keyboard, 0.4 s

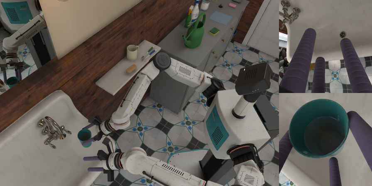R -233 1140 566, -77 63 -12, -45 -39 80, 84. L -173 985 371, -83 54 16, 44 45 78, 46. Camera 2243, 4 79 61, 100 -5 0

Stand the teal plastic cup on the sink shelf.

R> d42 w86 e1 x10 L> d6 r9 s21
